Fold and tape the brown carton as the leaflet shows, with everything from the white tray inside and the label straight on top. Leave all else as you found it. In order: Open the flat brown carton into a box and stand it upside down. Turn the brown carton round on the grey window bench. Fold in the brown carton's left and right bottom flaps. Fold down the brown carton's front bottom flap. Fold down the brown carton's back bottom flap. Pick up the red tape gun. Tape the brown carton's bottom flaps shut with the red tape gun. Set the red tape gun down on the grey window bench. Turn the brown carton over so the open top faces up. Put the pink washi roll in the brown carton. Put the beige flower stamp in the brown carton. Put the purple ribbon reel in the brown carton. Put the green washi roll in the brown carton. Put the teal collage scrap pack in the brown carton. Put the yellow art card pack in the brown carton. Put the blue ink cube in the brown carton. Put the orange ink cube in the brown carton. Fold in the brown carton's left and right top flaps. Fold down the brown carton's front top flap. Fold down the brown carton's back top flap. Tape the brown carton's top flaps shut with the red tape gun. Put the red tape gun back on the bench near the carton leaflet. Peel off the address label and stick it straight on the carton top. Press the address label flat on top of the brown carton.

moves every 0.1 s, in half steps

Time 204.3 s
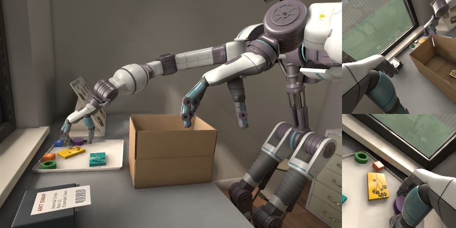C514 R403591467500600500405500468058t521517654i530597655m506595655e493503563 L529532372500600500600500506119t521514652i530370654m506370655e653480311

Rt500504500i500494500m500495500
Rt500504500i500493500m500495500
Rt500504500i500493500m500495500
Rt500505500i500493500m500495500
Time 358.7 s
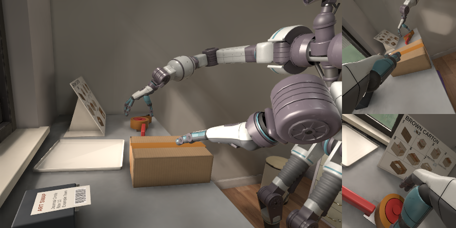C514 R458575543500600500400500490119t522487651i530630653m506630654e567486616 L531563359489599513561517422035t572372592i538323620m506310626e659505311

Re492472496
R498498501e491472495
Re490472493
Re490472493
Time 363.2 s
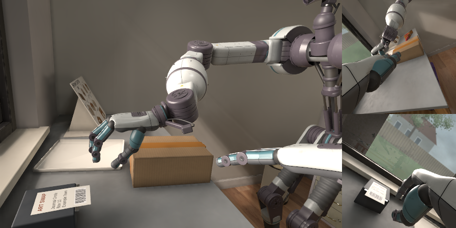C514 R460565374454588488415452477031t522532653i530584655m506585655e530490495 L548555317490599514560517422035t572372592i538323620m506310626e675497308

R501514436499498508500
R500508477
R497498502
hold
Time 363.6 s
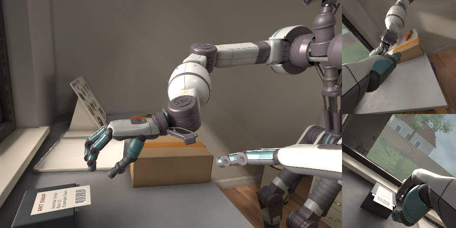C514 R460566369452587487417450477031t522532653i530584655m506585655e533493487 L548555317489598514560517422035t572372592i538323620m506310626e675497308

hold
hold
R500502497 L500502497
L500502497
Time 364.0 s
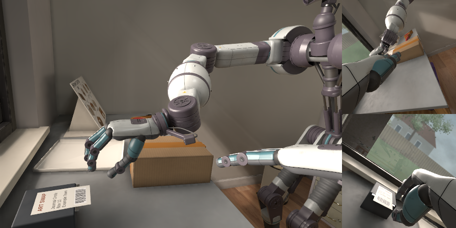C514 R460566369452587487417450477031t522532653i530584655m506585655e533493487 L549555316489598514560517422035t572372592i538323620m506310626e675497308

R500502500
hold
hold
hold
R510510490495498514500
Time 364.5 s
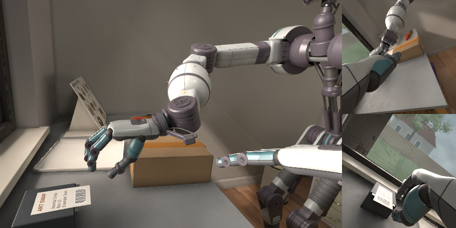C514 R460567369452587487417450477031t522532653i530584655m506585655e533493487 L548555316489598514560517422035t572372592i538323620m506310626e675497308

R519520483491496527500
R527530476488494534500e515544481
R520526477488494534500e519542475
R511526474490494530500e523544467
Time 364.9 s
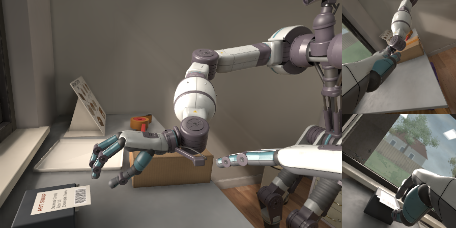C514 R463571364435573480430432479032t522532653i530584655m506585655e536501484 L548555316489598514560517422035t572372592i538323620m506310626e675497308

R501526474492494526500
R486520475495496519500e525550471
R475514477495498514500e526552478
R465508481e524546482
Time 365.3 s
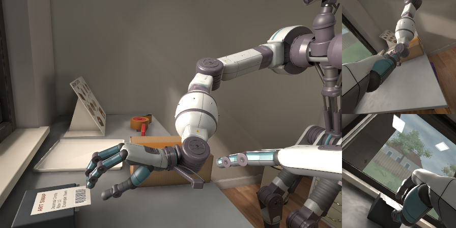C514 R460574359426562475441422480032t522532653i530584655m506585655e541511477 L548555316489598514560517422035t572372592i538323620m506310626e675497308

R466504486e521536484
R475500494e514520492
hold
hold
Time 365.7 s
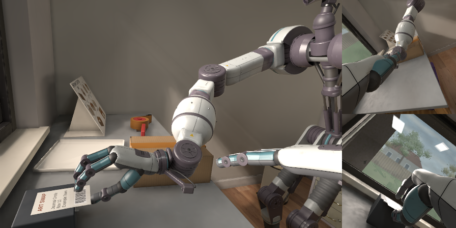C514 R455575357425562475442421480032t522532653i530584655m506585655e544515475 L548555316489598514560517422035t572372592i538323620m506310626e675497308

hold
Rt500502500i500498500m500498500
Rt500505500i500495500m500494500
Rt500505500i500495500
Rt500505500i500495500m500494500
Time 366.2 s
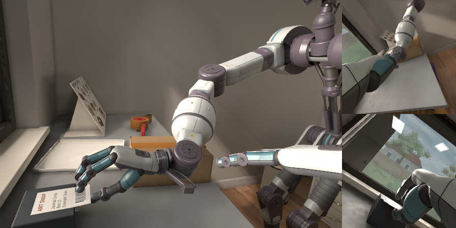C514 R455575357425561475442421480023t522536653i530580655m506580655e544516475 L548555316489598514560517422035t572372592i538323620m506310626e675497308

Rt500504500i500495500m500494500
Rt500504500i500494500m500494500
Rt499504500i500494500m500494500
Rt499504500i500494500m500494500
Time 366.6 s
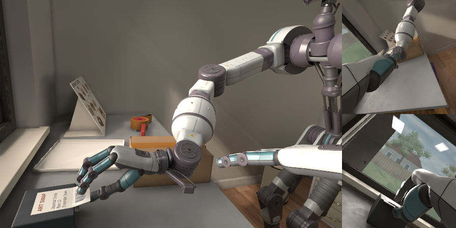C514 R455575357425561475442421480013t522540653i530574655m506574655e544516475 L548555316489598514560517422035t572372592i538323620m506310626e675497308

Rt500504500i500494500m500494500
Rt500505500i500494500m500494500
Rt500505500i500495500
Rt500505500
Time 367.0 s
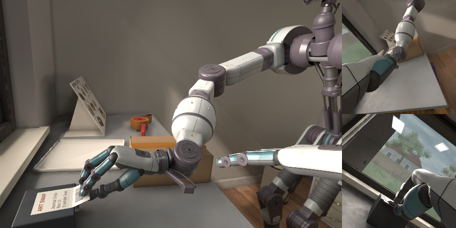C514 R455575357425561475442421480000t521546654i530566655m506566655e544516475 L548555316489598514560517422035t572372592i538323620m506310626e675497308

Rt500502499i500497499m500498499
Rt501506498i500495498m500497498
Rt501510496i499492497m500495497
Rt501512496
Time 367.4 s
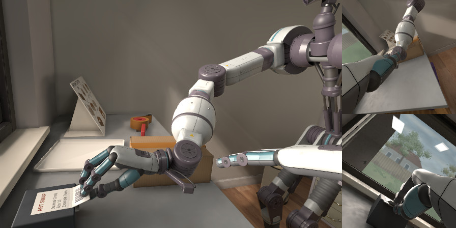C514 R455575357425561475442421480000t521547653i530565655m506565655e544516475 L548555316489598514560517422035t572372592i538323620m506310626e675497308

Ri499492497m500495498
hold
hold
hold
hold
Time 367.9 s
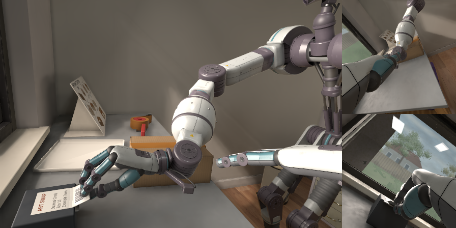C514 R455575357425561474442421480000t521547653i529565655m506565655e544516475 L548555316489598514560517422035t572372592i538323620m506310626e675497308

hold
R499490498
R495480496e496500505
R492472496e496500508
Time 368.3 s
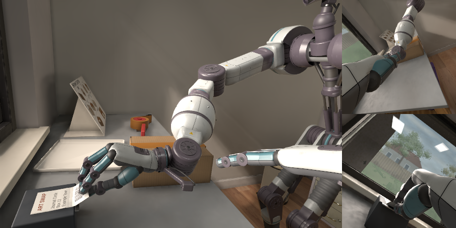C514 R454573357425561475442421480000t521549652i529563654m506565655e544515476 L548555316489598514560517422035t572372592i538323620m506310626e675497308

R492474496e497502510
R490472497e496500508
R492476496e499502508
R492472496e499504508
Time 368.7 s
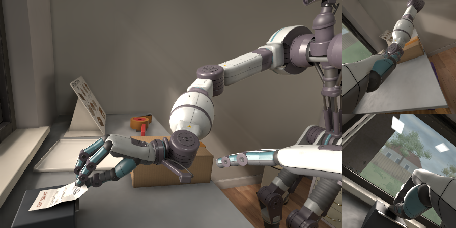C514 R452567356426562474442421480000t521549652i529563654m506563654e543516477 L548555316489598514560517422035t572372592i538323620m506310626e675497308

R492466499t501508498i500495498e499510511
R492454499t501506498i500496498m500498499e495506516
R492438499
R493420498
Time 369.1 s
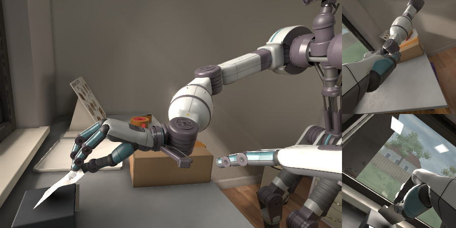C514 R451556356425562475442421480000t521549652i530564654m506563654e542516480 L548555316489598514560517422035t572372592i538323620m506310626e675497308

R493414498e479458516
R496444498
R499480498
R500502500
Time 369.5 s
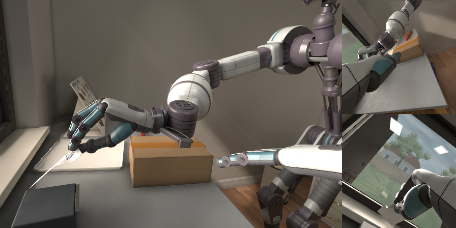C514 R450546355426562474442421480000t521549652i530564654m506563654e539510482 L549555316489598514560517422035t572372592i538323620m506310626e675497308

hold
hold
hold
R501500502
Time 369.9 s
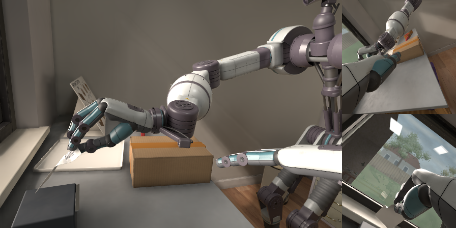C514 R450546355425561474442421480000t521549652i530564654m506563654e539510482 L548555316489598514560517422035t572372592i538323620m506310626e675497308

R501500502
hold
hold
R529482528500502503500 L487504515497504500500
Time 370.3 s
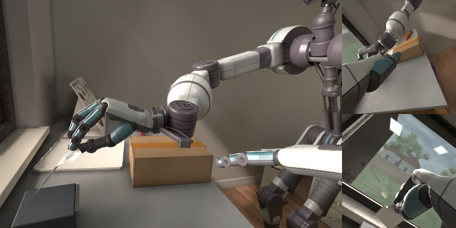C514 R451546356425561474442421480000t521549652i530564654m506563654e539510482 L548555316490599514560517422035t572372592i538323620m506310626e675497308

R558466556498504504500e473494576 L472510532496508498500
R572464574498506504500e471494588 L464510542494510499500
R573474575498506504500t502507498i500494498e478498580 L464508542494508499500
R576490573500506503500t502509498i500493498m500497499e484508575 L466512538494508499500
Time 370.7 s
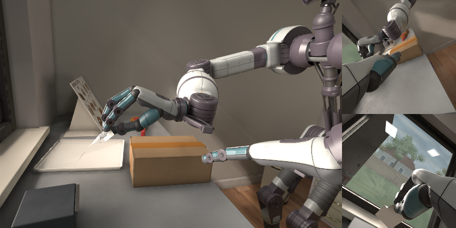C514 R464539369423559476444419483000t521549652i530564654m506563654e534510499 L542557324491599511555514418035t572372592i538323620m506310626e667500309

R578496572499506506500t502509497e491512570 L467512536494510499500
R579500573499506506500e494514565 L467514536496510498500
R580502577498506504500i499493497e498516562 L466512538496508498500
R580502577500508503500e501516557 L465510540496508501500
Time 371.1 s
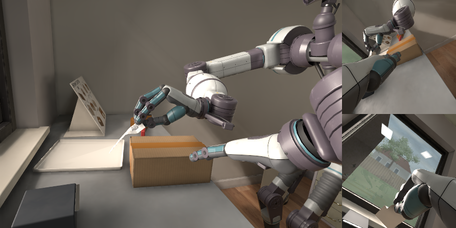C514 R482539387420555478446417486000t521549652i530563654m505563654e532512513 L534560332493599508549511413035t572372592i538323620m506310626e658503311

R581502576499508506500e502516552 L465510540496510501500
R580502575499508506500e502516549 L468512537494510499500
R579508573501506504500e505518546 L468514537494508499500
R575506571499506506500e507516542 L465510537494508499500
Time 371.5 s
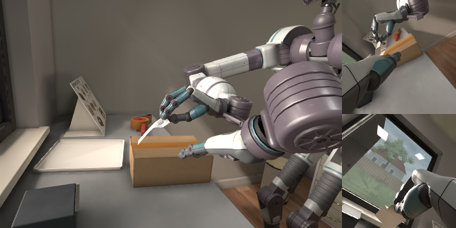C514 R499539402417552482449415488000t521549652i530563654m505563654e532516525 L527562340493600505543507410035t572372592i538323620m506310626e650505313

R572512571498508504500e508520537 L466510538494510499500
R562528558e511526527 L466512541494510499500
R546540543500506503500e519548525 L465512537494508499500
R529550525e530564520 L464510535494508499500
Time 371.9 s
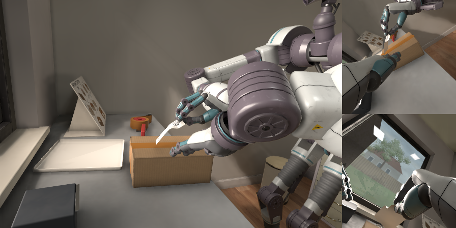C514 R510543413415550484451414491000t521549652i530563654m505563654e535521532 L520564347494600502538504407035t572372592i538323620m506310626e640507317

R518560514e527558512 L466512538497510500500
R512552506t502507498i500494498m501498499 L466510538496510501500
R510546503t501506498i500496498m501499499e521542504 L470514536494508499500
R511538501e527550509 L480506523
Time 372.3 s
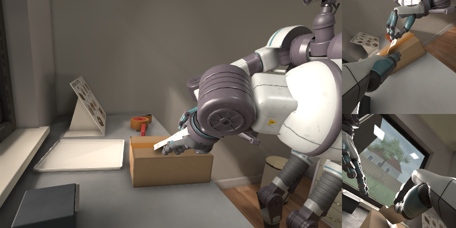C514 R513555415415550485451413491000t521549652i530563654m506563654e540532534 L513567355495600498531500405035t572372592i538323620m506310626e630508321

R514534505m500499499e525542509
R516530505
R517528502e519530505 L502498499
R511520501e516526505
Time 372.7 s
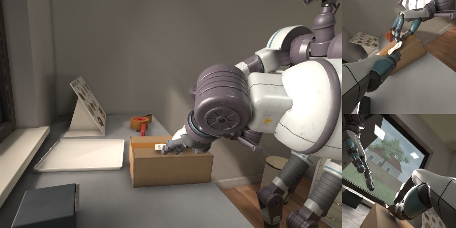C514 R516562416415550485451413491000t521549652i530564654m506563654e544540535 L513567355495600498531500405035t572372592i538323620m506310626e629508321

R503510500
hold
hold
hold
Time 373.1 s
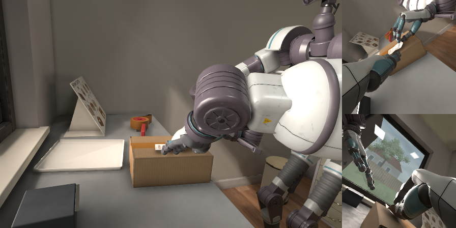C514 R516562416415550485451413491000t521549652i530564654m506563654e545541535 L512567355495600498531500405035t572372592i538323620m506310626e629508321

hold
hold
hold
hold
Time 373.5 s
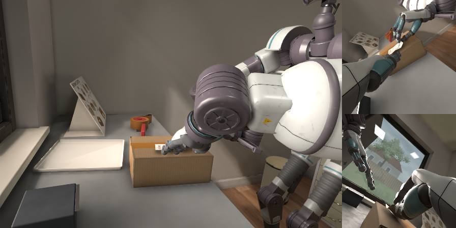C514 R516562416415550485451413491000t521549652i530564654m506563654e545541535 L512567355495600498531500405035t572372592i538323620m506310626e629508321

R496490498500496500500 L500498500
R492480496500490500500
R489476496500488500500
R489480496500488500500
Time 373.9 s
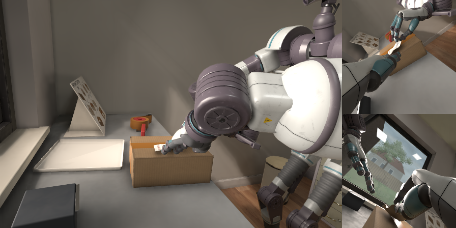C514 R515558415416550479452413488000t521549652i530564654m506563654e544539538 L512567355495600498531500405035t572372592i538323620m506310626e629508321

R492488496500490500500
R496498498500494500500
R503508500500496500500
R508514501e501500504
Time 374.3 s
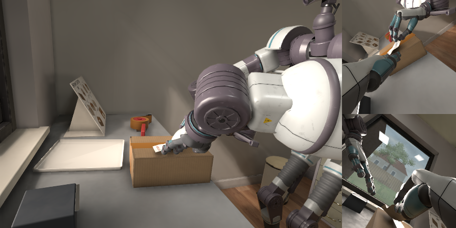C514 R514558414417550476452413486000t521549652i530564654m506563654e543537541 L512567355495600498531500405035t572372592i538323620m506310626e629508321

R512520503500498500500t502505499i500495498e504504502
R512522503e506508501
R508516504
hold
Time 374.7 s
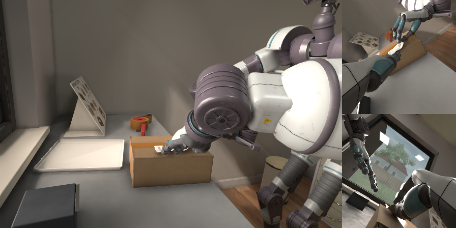C514 R517562415417550475452413486000t521549652i530564654m506563654e544538541 L512567355495600498531500405035t572372592i538323620m506310626e629508321

hold
hold
R498500507500492500500
R497500512500484500500
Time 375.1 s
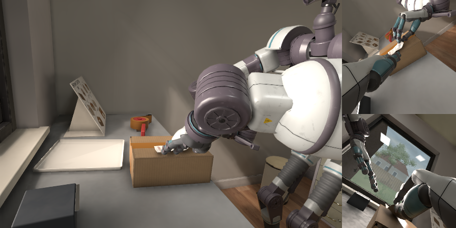C514 R516562416418550472453413484000t521549652i530564654m506563654e544537542 L512567355495600498531500405035t572372592i538323620m506310626e629508321

R497500512
R499500506500494500500 L500500503
hold
hold
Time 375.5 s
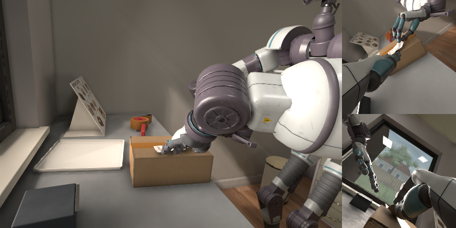C514 R516562417419550469454413482000t521549652i530564654m506563654e544535547 L512567356495600498531500405035t572372592i538323620m506310626e629508321

hold
hold
R498500501
hold
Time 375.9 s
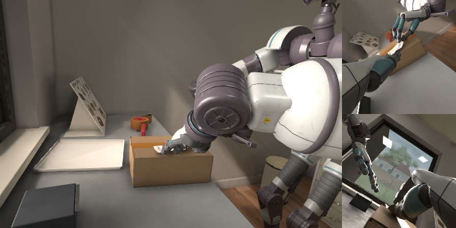C514 R516562417419550469454413482000t521549652i530564654m506563654e544535547 L512567356495600498531500405035t572372592i538323620m506310626e629508321

hold
hold
L490502543
L481506587
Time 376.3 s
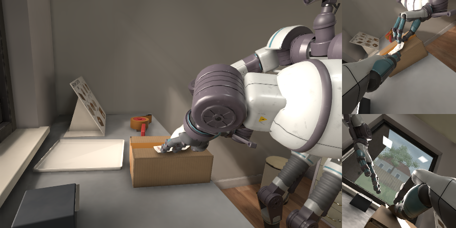C514 R516562416419550469454413482000t521549652i530564654m506563654e544535547 L511567361495600499531500405035t572372592i538323620m506310626e629509322

R498500501 L477512608500502500500e466510521
L480516599
L484522581
L488528560
